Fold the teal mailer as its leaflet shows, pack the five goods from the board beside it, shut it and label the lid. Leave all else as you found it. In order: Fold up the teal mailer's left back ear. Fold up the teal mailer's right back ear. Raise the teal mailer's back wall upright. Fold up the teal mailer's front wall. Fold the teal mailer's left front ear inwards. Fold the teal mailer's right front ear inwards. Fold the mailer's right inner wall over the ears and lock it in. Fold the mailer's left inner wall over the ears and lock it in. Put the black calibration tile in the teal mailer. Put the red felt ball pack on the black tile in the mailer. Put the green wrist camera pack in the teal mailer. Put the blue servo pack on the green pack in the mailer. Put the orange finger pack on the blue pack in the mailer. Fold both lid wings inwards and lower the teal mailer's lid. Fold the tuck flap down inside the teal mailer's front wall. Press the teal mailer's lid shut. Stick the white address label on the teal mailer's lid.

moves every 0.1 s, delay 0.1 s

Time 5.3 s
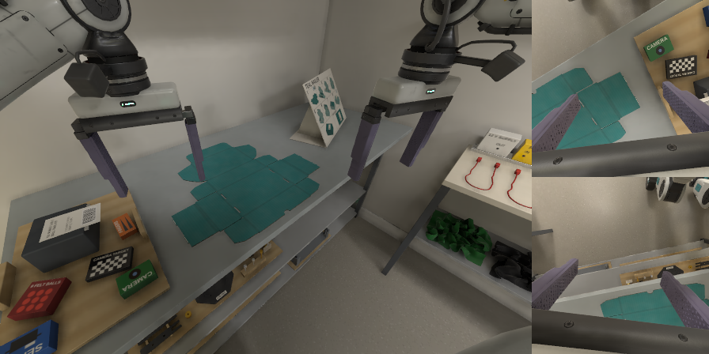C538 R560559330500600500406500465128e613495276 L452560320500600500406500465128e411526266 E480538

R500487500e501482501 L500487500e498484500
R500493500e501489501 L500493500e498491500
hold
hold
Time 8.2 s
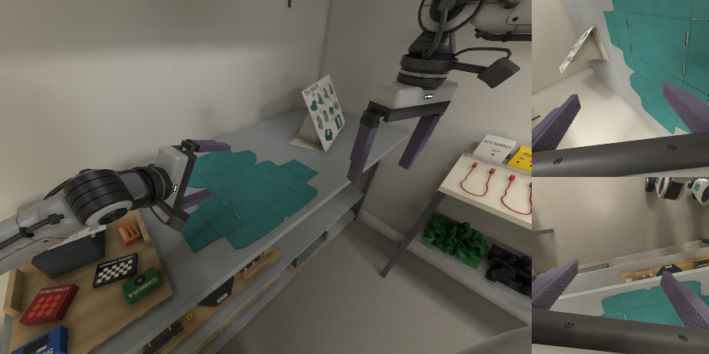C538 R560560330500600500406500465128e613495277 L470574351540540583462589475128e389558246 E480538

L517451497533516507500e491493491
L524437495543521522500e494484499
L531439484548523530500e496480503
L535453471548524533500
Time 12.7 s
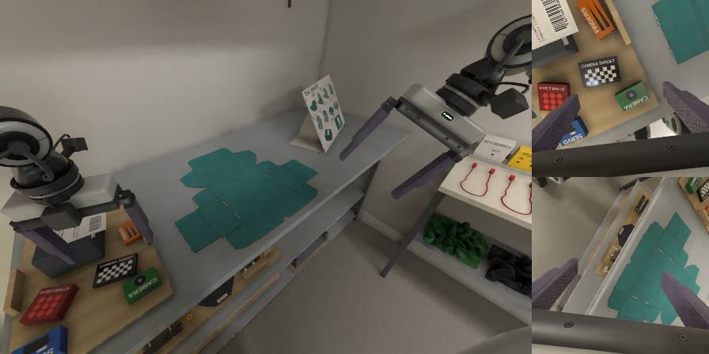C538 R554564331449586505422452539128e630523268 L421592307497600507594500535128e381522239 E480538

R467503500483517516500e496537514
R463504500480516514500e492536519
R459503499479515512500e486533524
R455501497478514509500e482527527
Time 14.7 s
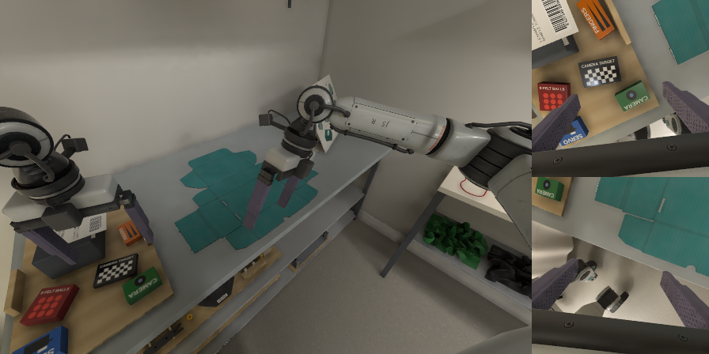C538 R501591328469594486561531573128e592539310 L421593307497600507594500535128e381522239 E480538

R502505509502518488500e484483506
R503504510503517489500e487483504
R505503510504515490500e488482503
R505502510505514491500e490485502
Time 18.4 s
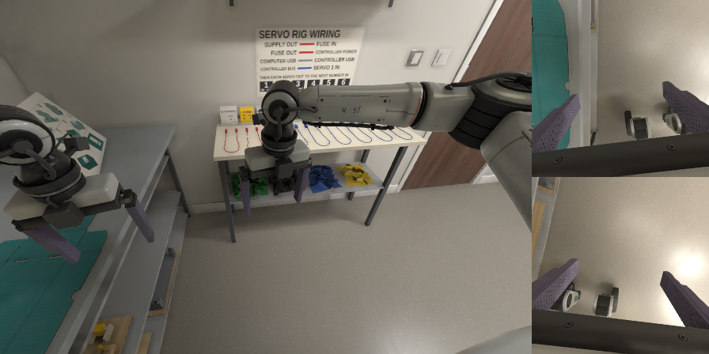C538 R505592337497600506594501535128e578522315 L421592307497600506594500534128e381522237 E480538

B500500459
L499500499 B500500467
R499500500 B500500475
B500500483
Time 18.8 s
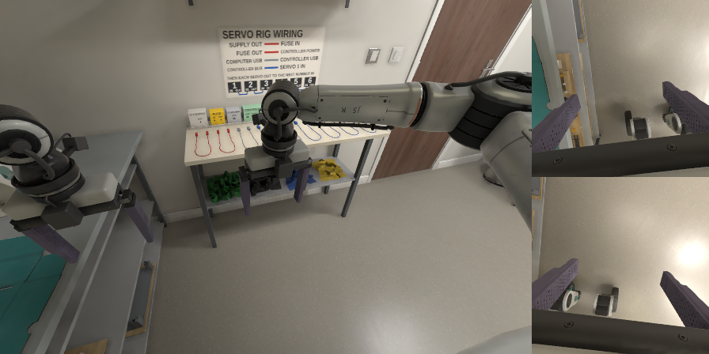C538 R505592337497600506594501535128e579522314 L421592307497600506594500534128e381522238 E480538

R498500500 L499500500 B500500492
B503500498
B511500500
B522500500
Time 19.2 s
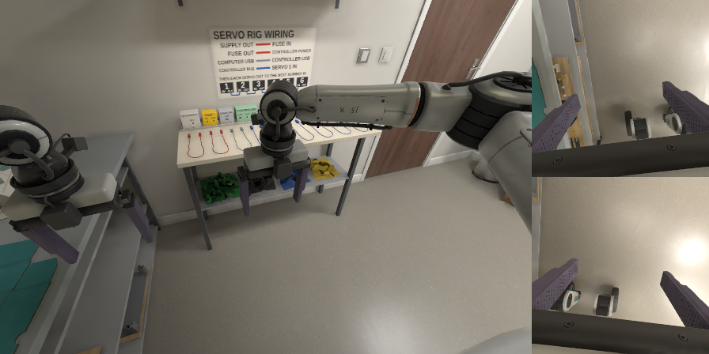C537 R505592338497600507594500535128e579522313 L420592307497600507594500534128e382522239 E480538

B533500500
B542500500
B550500500
B556500500
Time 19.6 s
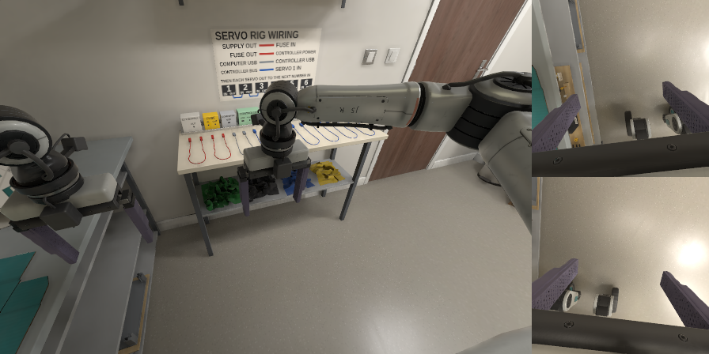C537 R505592338497600507594500535128e580522311 L421592307497600507594500534128e382522237 E480538

B561500500
B565500500
B567500500
B567500501
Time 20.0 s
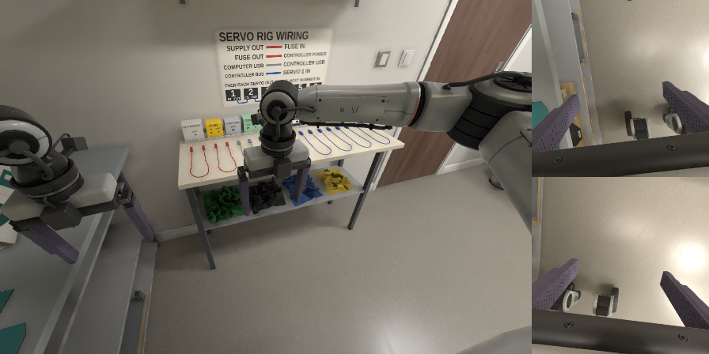C537 R505592338497600506594500535128e581522310 L420592307497600507594500534128e383522236 E480538

B565500501
B562500500
B557500500
B551500500
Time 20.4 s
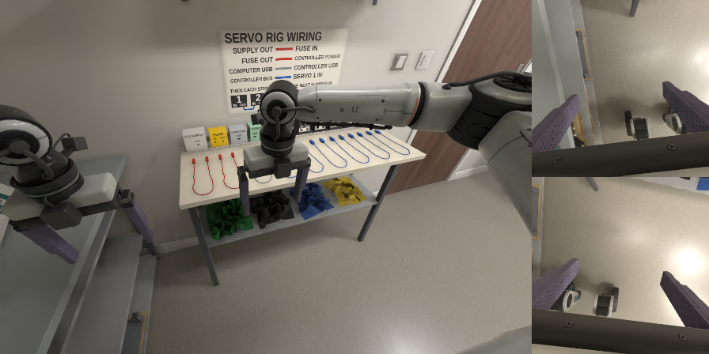C538 R505592337497600506594500535128e580522310 L421592307498600507594500534128e383522236 E480538

B543500500
B534500500
R501499499 B525500500
B515500500
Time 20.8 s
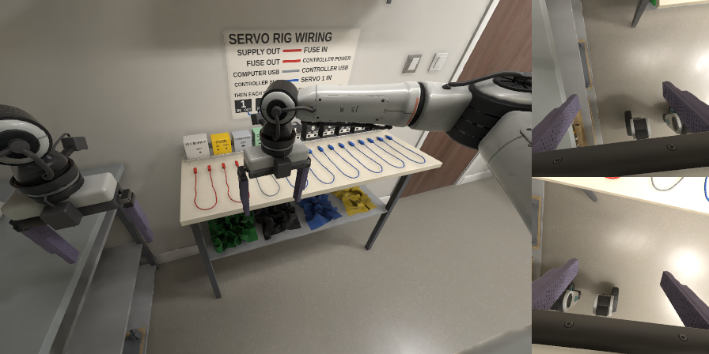C538 R505592337497600506594500535128e580522312 L421592306498600506594500534128e382522237 E480538

B505500501
B500500505
B500500511
B502500518
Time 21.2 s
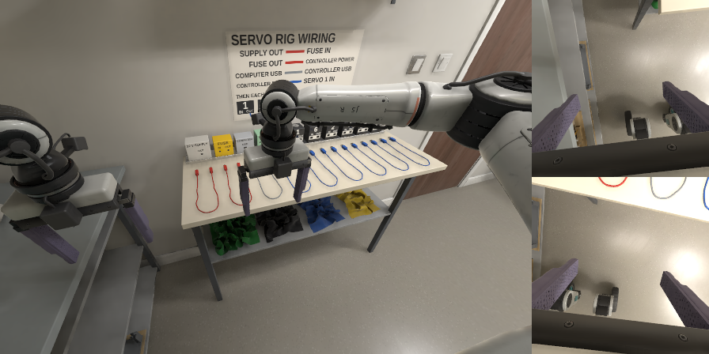C537 R505592338497600506594500535128e580522313 L420592307497600507594500534128e381522240 E480538

B504500525
R499500500 L499500499500499500500 B505500532
B505500538
R499500500 B505500544
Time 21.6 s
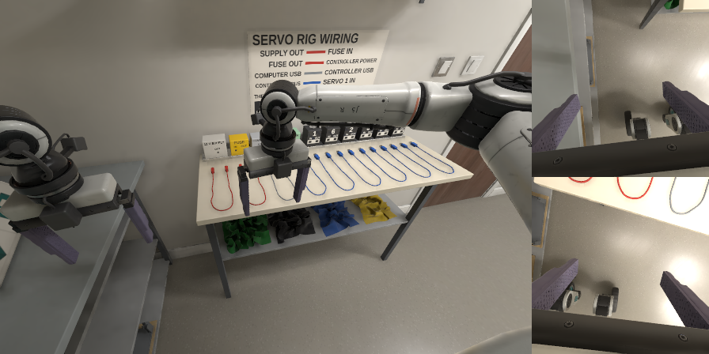C538 R505592337497600506594500535128e581522312 L420592306497600507594500535128e382522240 E480538

B506500550
B506501556
R499500500 B507501561
L499500499 B508501566
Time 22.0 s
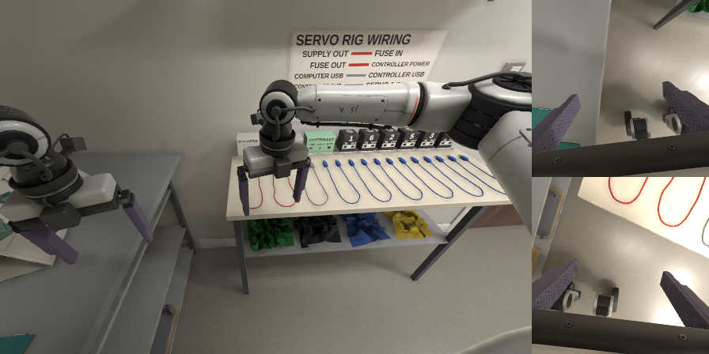C538 R505592337497600506594500535128e582522311 L420592306497600507594500535128e382522241 E480538

B508500570
B508500573
B508500576
B509501579
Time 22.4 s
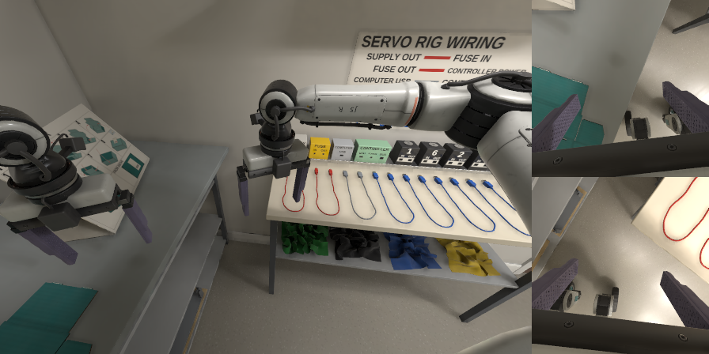C538 R505592338497600506594500535128e582522311 L420592306497600507594500535128e382522242 E480538

B509501581
R499500500 B510501583
B510501584
B509501584
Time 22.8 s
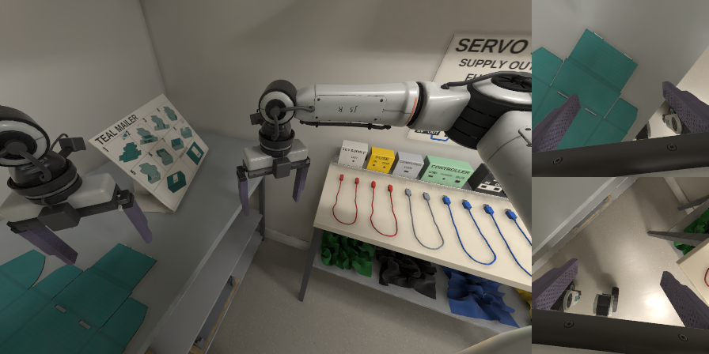C538 R504592338497600506594500535128e579522313 L420592306497600507594500535128e381522238 E480538

B509501583
B509500582
B509500581
B509501579
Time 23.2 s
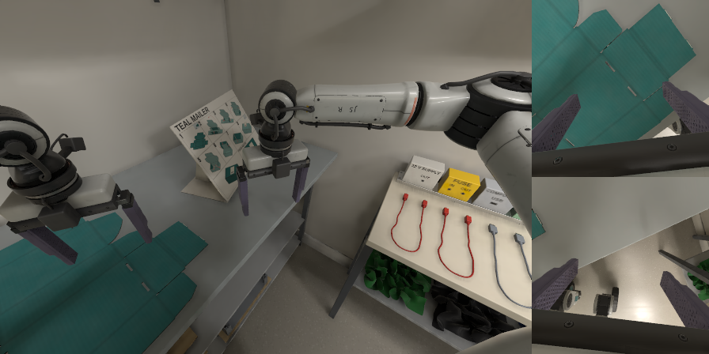C538 R504592338498600506594500535128e582522311 L420592306498600507594500535128e382522242 E480538

B509501576
B508501573
L500500500 B508500569
B507500565
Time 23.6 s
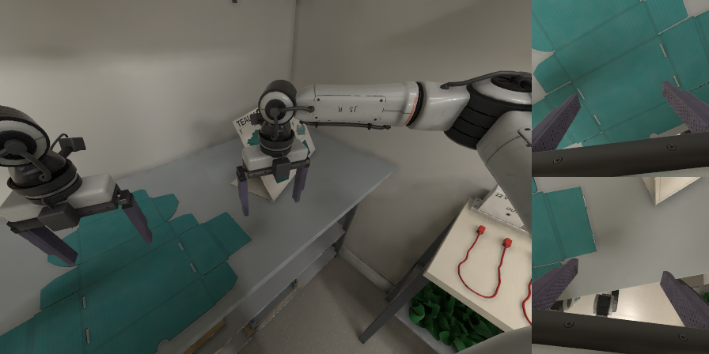C538 R504592337498600506594500535128e582522311 L420592306498600507594500535128e382522241 E480538

R501500500 B507500560
B506501555
B506500550
B505500544
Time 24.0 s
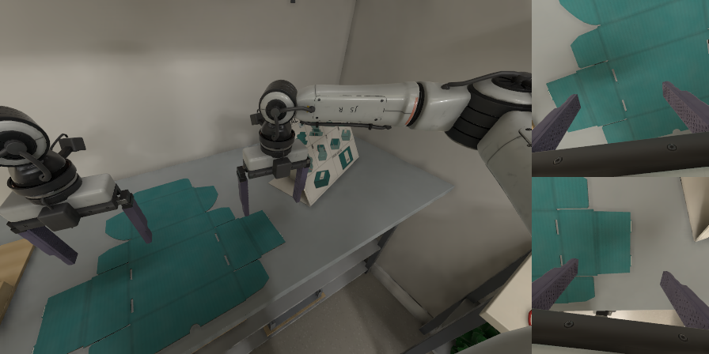C538 R505592337498600506594500535128e579522313 L420592306498600507594500535128e381522239 E480538

L501500501 B504500538
R501500500 B503500531
B503500524
B502500517
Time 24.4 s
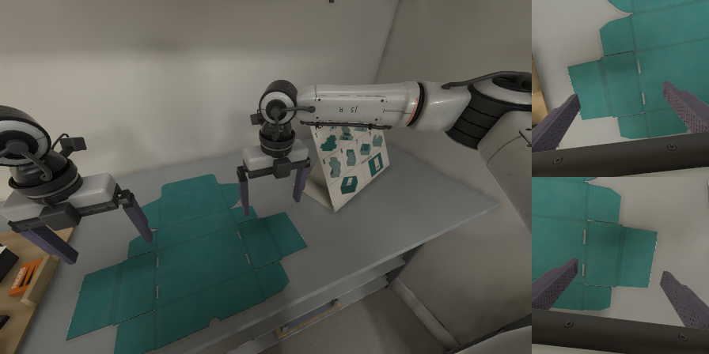C538 R505592337498600506594500535128e580522313 L420592306498600507594500535128e382522240 E480538

R501500500 L501500501 B501500511
R501500500
hold
hold
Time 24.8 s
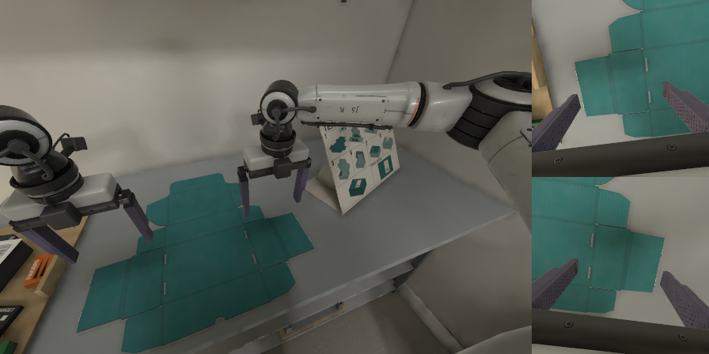C538 R505592337497600506594500535128e579522313 L420592307497600507594500535128e381522239 E480538

hold
hold
E510504
E535513
E568526
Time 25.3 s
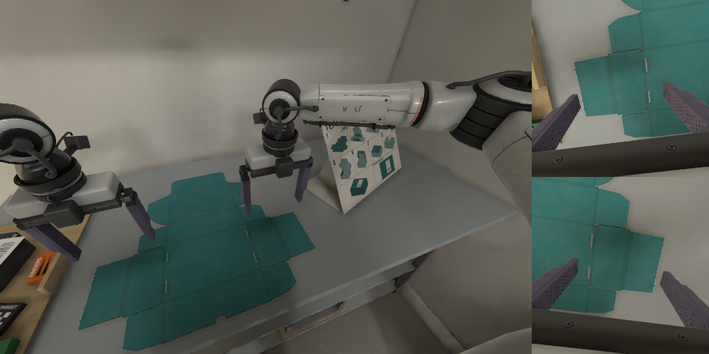C538 R507592337497600506595500533128e581522312 L422592308498600507594500533128e382522242 E481538

E597536
E611542
E607540
E583532
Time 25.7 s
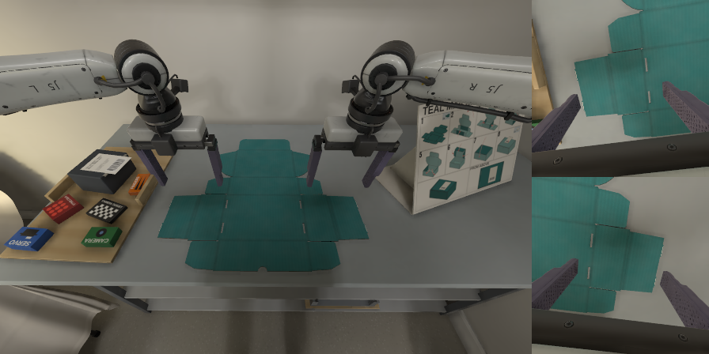C547 R551588328500600507600500493128e609518275 L462588334500600507600500493128e398518289 E504547

E550519
hold
hold
hold
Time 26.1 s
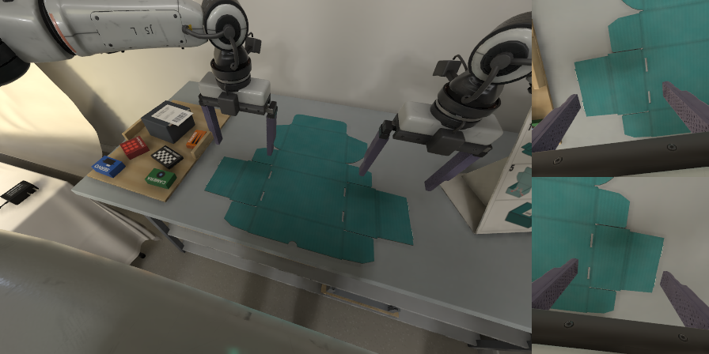C552 R573586315502600507596500471128e618516251 L487586342502600507596500471128e415516312 E517552

hold
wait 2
R503505504499500500460 L500505505500500500460
R506511510499500499460 L500511512499500501460
R511521518498500499460 L499521522498500503460
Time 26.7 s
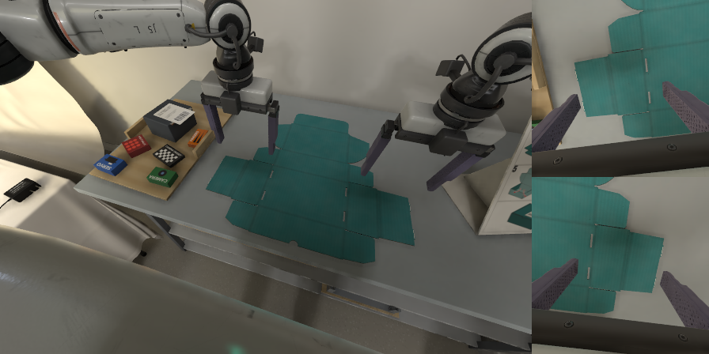C552 R574587316502600506595500470128e618517251 L488587343502600507596500471128e416516313 E517552

R515529525497500498500 L499529530498500503500
R518534529497501498460 L499534535499500503500
R518536530497501498460 L499535537499501504460
R517538528497500498460 L500537533499501503460
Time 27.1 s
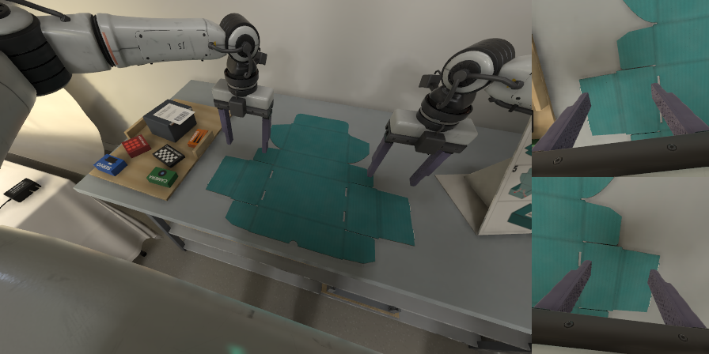C552 R580598325504600501595497470088e612522258 L487598354497600503595503470088e424522316 E517552

R513539523498500498460 L500539527500500503460
R507533513500500498460 L500534516501500502460
R502524505501500499460 L502525505501500500472
R500515500501500499460 L501515500
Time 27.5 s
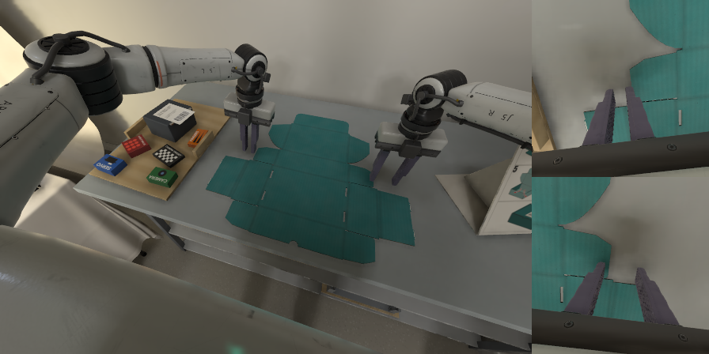C552 R585614334506600497595493470048e604531266 L487614366493600501595507470007e435531317 E517552

R499510500501500499460 L500509501
R503510499499500499468 L500506501
hold
hold
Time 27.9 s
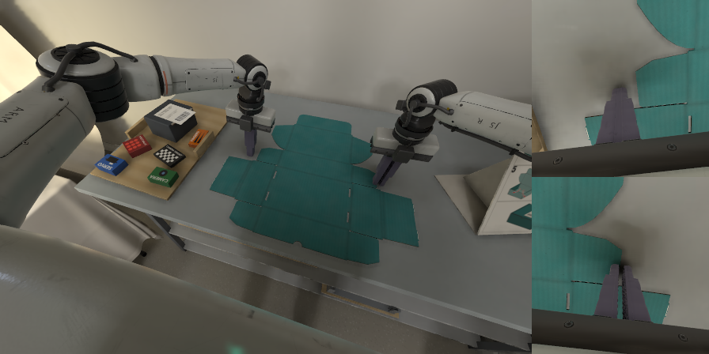C552 R585617336505600499595494470007e603533267 L488618366494600502595506470000e436533318 E517552

hold
hold
hold
R504501498 L500498501
R506494497 L501491500
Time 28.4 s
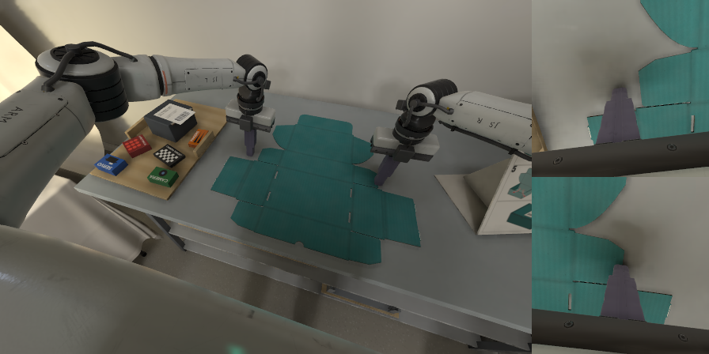C552 R585617336506600498595494470000e603533267 L488618366494600502595507470000e436533318 E517552

R510487497500500499500 L506484499
R511484498 L509484497
R508499499 L508499497
R502516500 L503516499500499500500
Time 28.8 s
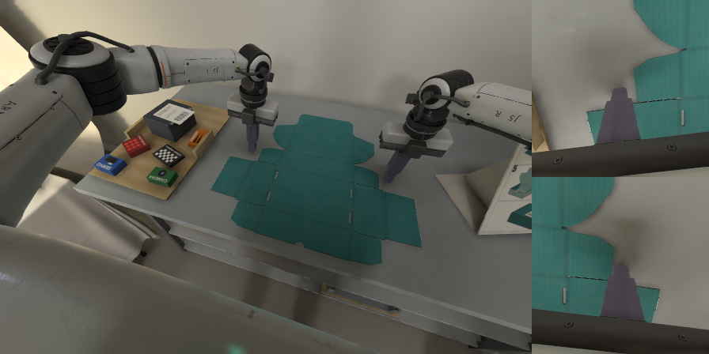C552 R589612335507600498595493470000e605531265 L490612365494600502595507470000e436531318 E517552

R499518500 L500518500
R499510501 L501511500500500500500
R500505500
hold
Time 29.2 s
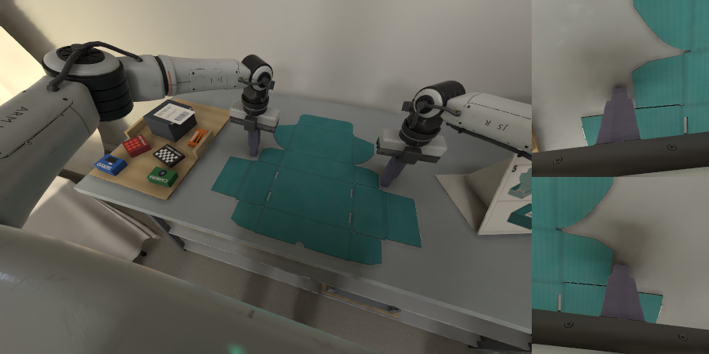C552 R589617335507600498595493470000e605533266 L491618365493600502595507471000e438533318 E517552

L501504499
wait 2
R497504500 L503503499
R495503501 L506503499
R492502501 L510502498500501500500
R490502502 L513502497
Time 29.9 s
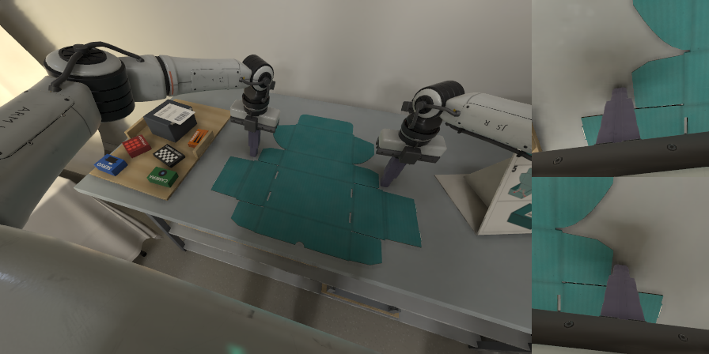C552 R589617335507600498595492470000e605533266 L491617365493600502595508471000e439533318 E517552

R493499502 L511502497
R494495502 L509501497
R492486502 L509498497
R489479503 L509494497
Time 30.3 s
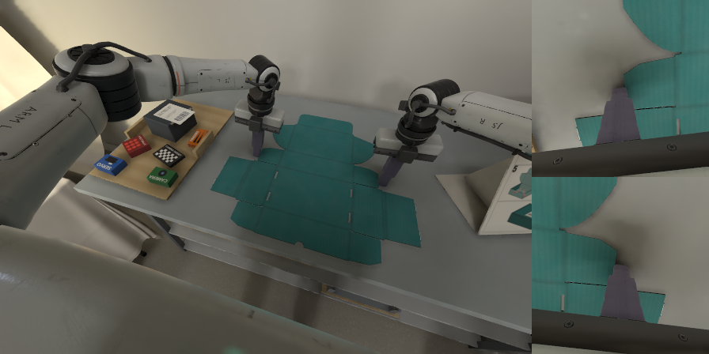C552 R587616335508600498595491470000e604533267 L493617365491600503595509470000e441533318 E517552

R486478504 L510485496
R485483504 L513479495
R495492501501500505500 L516479495499501497500
R503500498502500507500 L515484495
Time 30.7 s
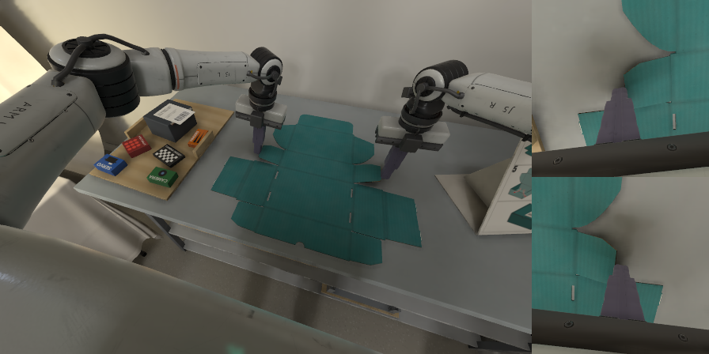C552 R585608336509600498595491469000e603529267 L494612364491600503595510471000e442531318 E517552

R497503500502500507500 L502493499498501495500
R483501504501499505500 L489502503498500492500
R466500508 L486512504497500491500
R454502511e477499516 L492519503497500491500
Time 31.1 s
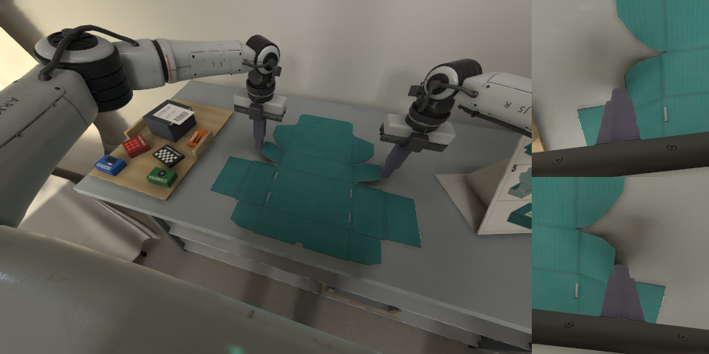C552 R584608336501600499595499470000e605529265 L494608364497600501595503470000e437529318 E517552

R447512513 L501522499497501492500e490512499
R444525512 L509521497497501493500e495509498
R472521507501501501500 L500511501
R486516503
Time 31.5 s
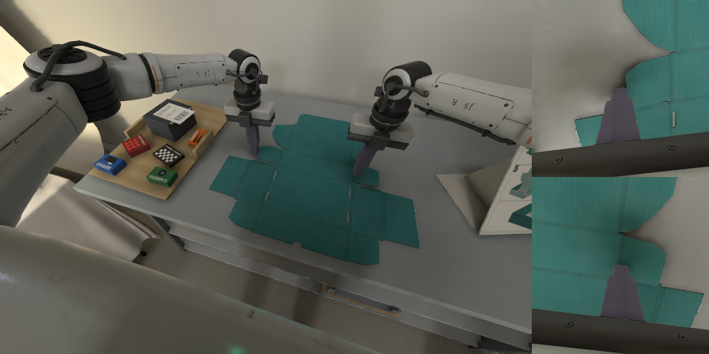C552 R565612340501600499595499470000e594531272 L492616364507600497595493470000e433534317 E517552

R495513501 L500499500500500499500
R499511501
R500507500
hold
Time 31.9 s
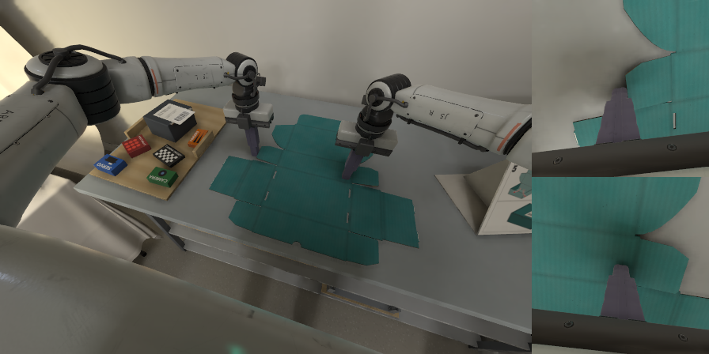C552 R561617341500600500595500469000e592534274 L492617365509600497595491470000e432534318 E517552

hold
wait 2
L500502501
hold
L501501501
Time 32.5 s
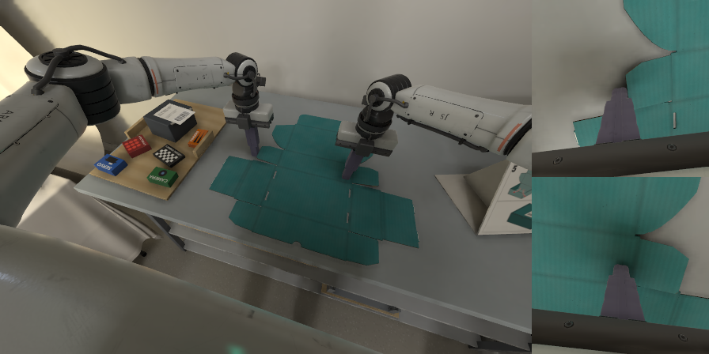C552 R562617341500600500595500469000e592534274 L492617365509600497595491470000e432535318 E517552

hold
hold
L503501500
L505501499499501498500
L505499499497501492500
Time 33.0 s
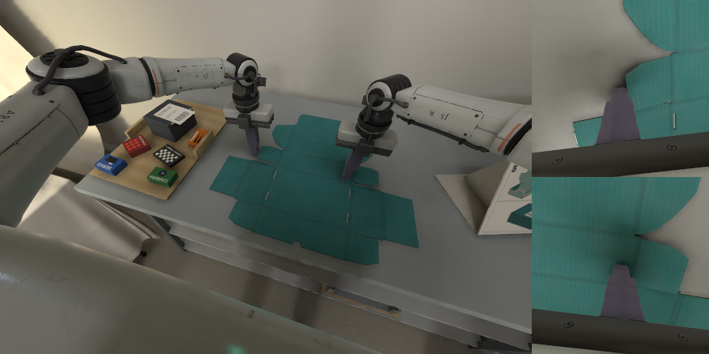C552 R562617341500600500595500469000e592534274 L493617365508600497595491470000e433535318 E517552

L506496499496500486500
L507493498495500483500
L510490497494500483500
L517488495496500488500
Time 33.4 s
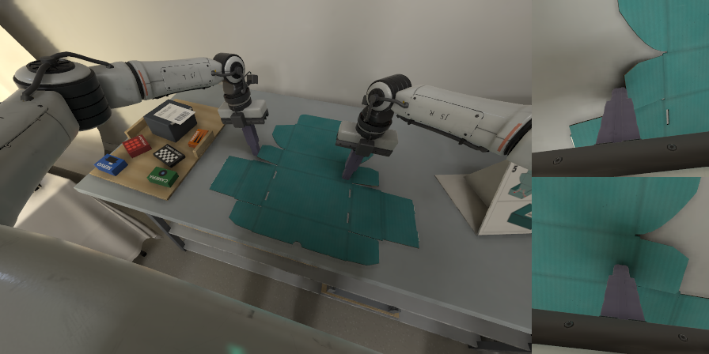C552 R562617341500600500595500469000e592534274 L494615365525597492592474470000e426537316 E517552

L525486493498501494500
L532486490501501503500
R500507500 L534488490503500510500
L536494493504500513500
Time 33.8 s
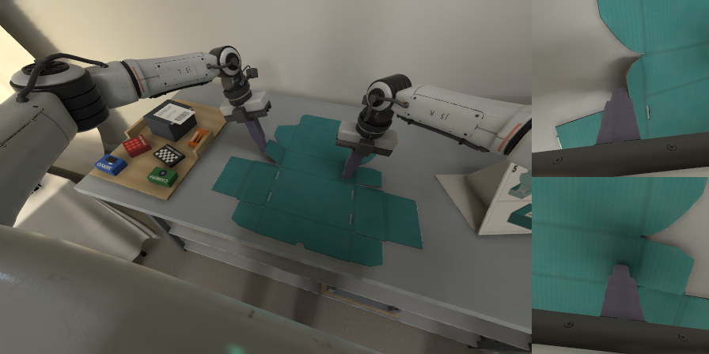C552 R562617341500600500595500469000e592534274 L502609362533594489589466471000e427536317 E517552

L534502496504500513500
L531509497504500511500
L526515498503500508500
L519518499502500505500
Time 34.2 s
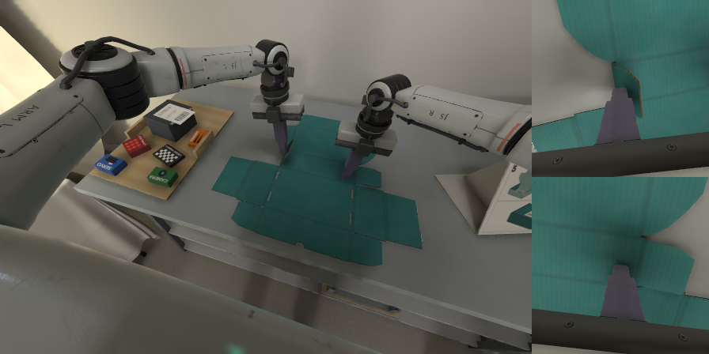C552 R561617341500600500595500469000e592534274 L516609359515599495594484469000e447533318 E517552

L512517500501500503500
L507513501501500502500
L504509500
L500501499502500500500
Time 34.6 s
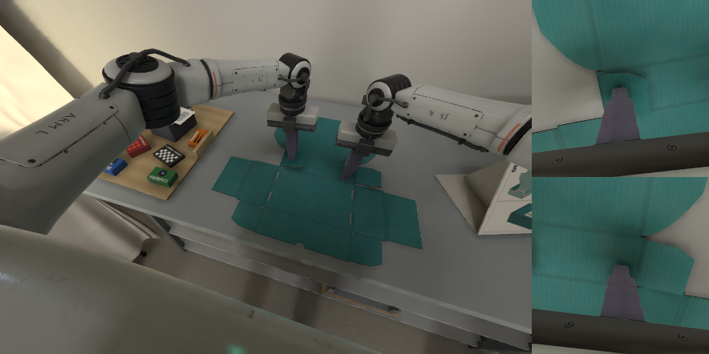C552 R561617341500600500595500469000e592534274 L522615359508600497595491469000e457535317 E517552

L495493498503500500510
L489485496505499500500
L486480493508499500536
L488484484511500501500
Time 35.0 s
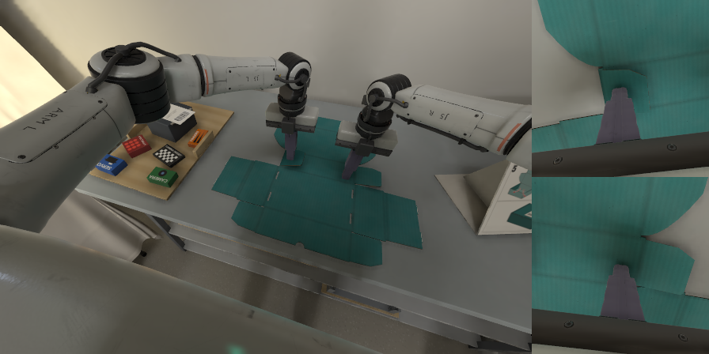C552 R561617341500600500595500469000e592534274 L520612358508600502595493469000e451532318 E517552

R501505500 L493492476514500500540
R503496499 L500500472515499499540
R509486497 L508505472515499498540
R523479494501500502500 L519511476515500497535e512497500
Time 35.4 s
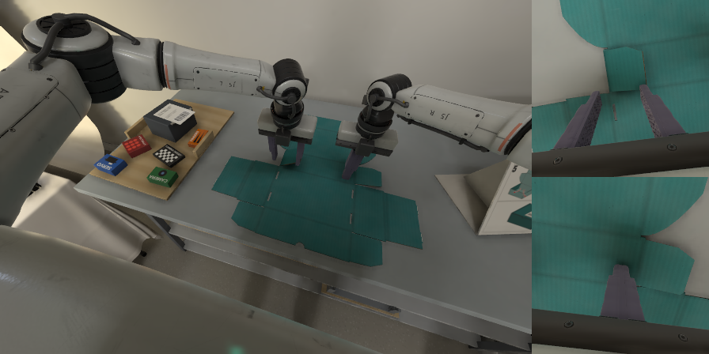C552 R562616341500600500595500469000e592534274 L516608348509597523595499469070e439525318 E517552

R538480490501500505500 L526515481514500496500e524503500
R547489488502500506500 L521517488510500497500
R547498487501500505500 L511517494505500498500
R537506489500500503500 L503514498
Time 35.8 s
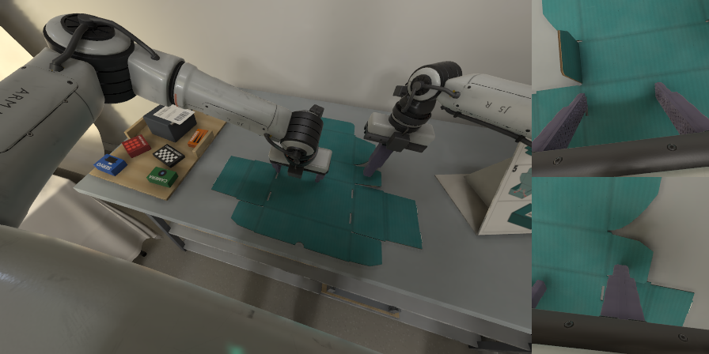C552 R576609337495600502595506469000e605530266 L525613340513590542595501469105e446525318 E517552

R525512492 L501510499
R514510496 L500511499
hold
hold
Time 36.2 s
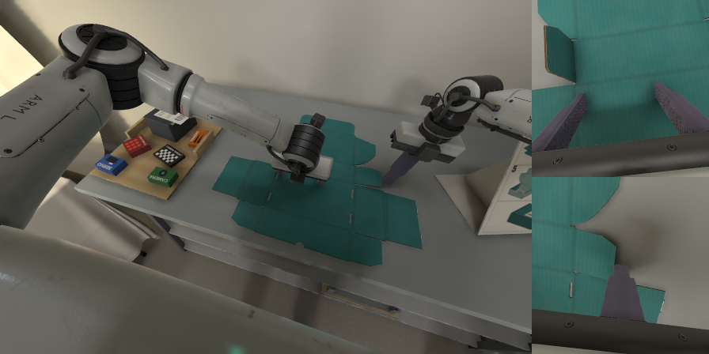C552 R588612333492600503595509469000e612532260 L526616340514588545595500469105e448527318 E517552

hold
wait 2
R501502502
hold
hold
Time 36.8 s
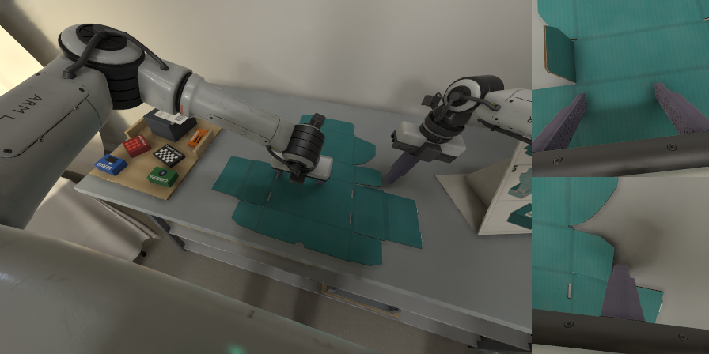C552 R589612334492600502595508469000e611532260 L526615340514588545595500469105e448527318 E517552

hold
R501505501
R502510501
R503513501500501500500
R502512501
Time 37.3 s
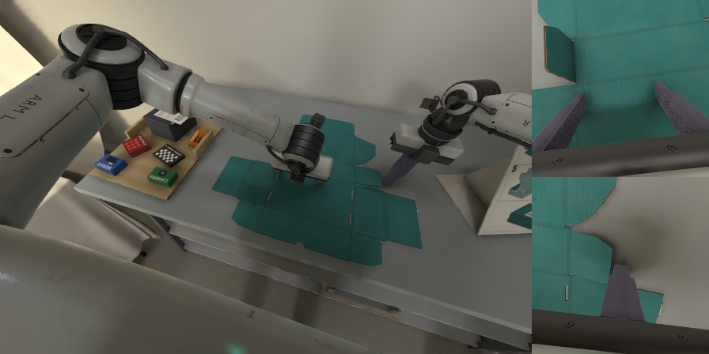C552 R589614334492600502595508469000e611533260 L526615340514588545595500469105e448527318 E517552

R497508502501500501500
R492503503501500503500
R493499503502500508500
R496496503504500513500
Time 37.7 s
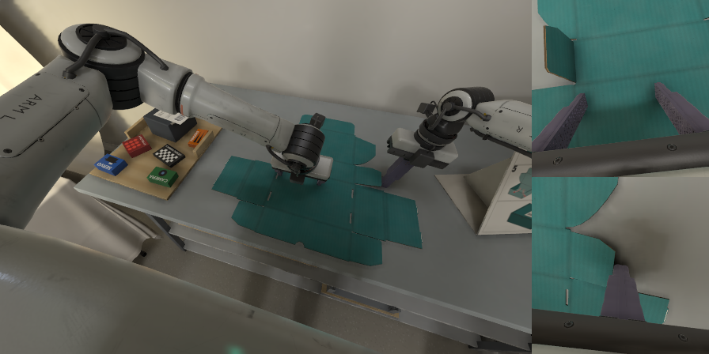C552 R587617334489599504594512469000e611535260 L526615340514588545595500469105e448527318 E517552

R495493503505500517500
R493491504505500517500
R487489505504500511500
R480486508502500505500
